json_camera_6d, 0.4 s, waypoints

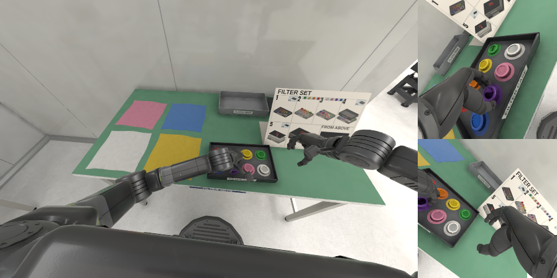R 335 61 536, 0 61 79, -8 -79 61, 58, tips 15 10 125, 24 83 126, 6 83 126, -10 40 66, -21 39 59. L 115 130 657, 0 61 79, -61 62 -48, 35, tips 15 -21 125, 24 -71 125, 6 -71 125, -10 -43 55, -22 -42 51. Base. Head 6 52. Camera 633, 0 -61 -79
{"right": {"position": [0.335, 0.061, 0.536], "rotation": [-0.997, 0.059, -0.049, -0.077, -0.791, 0.608], "gripper": 0.058, "thumb": [0.015, 0.010, 0.125], "index": [0.024, 0.083, 0.126], "middle": [0.006, 0.083, 0.126], "ring": [-0.010, 0.040, 0.066], "little": [-0.021, 0.039, 0.059]}, "left": {"position": [0.115, 0.130, 0.657], "rotation": [0.789, 0.485, -0.376, -0.614, 0.624, -0.483], "gripper": 0.035, "thumb": [0.015, -0.021, 0.125], "index": [0.024, -0.071, 0.125], "middle": [0.006, -0.071, 0.125], "ring": [-0.010, -0.043, 0.055], "little": [-0.022, -0.042, 0.051]}, "base": [0.000, 0.000, 0.000], "head": [0.105, 0.906]}

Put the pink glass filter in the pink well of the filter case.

{"right": {"position": [0.335, 0.061, 0.536], "rotation": [-0.997, 0.059, -0.049, -0.077, -0.791, 0.607], "gripper": 0.058, "thumb": [0.015, 0.010, 0.125], "index": [0.024, 0.083, 0.126], "middle": [0.006, 0.083, 0.126], "ring": [-0.010, 0.040, 0.066], "little": [-0.021, 0.039, 0.059]}, "left": {"position": [0.115, 0.131, 0.658], "rotation": [0.789, 0.485, -0.376, -0.614, 0.624, -0.484], "gripper": 0.037, "thumb": [0.015, -0.020, 0.125], "index": [0.024, -0.072, 0.125], "middle": [0.006, -0.072, 0.125], "ring": [-0.010, -0.043, 0.055], "little": [-0.021, -0.041, 0.052]}, "base": [0.000, 0.000, 0.000], "head": [0.107, 0.905]}
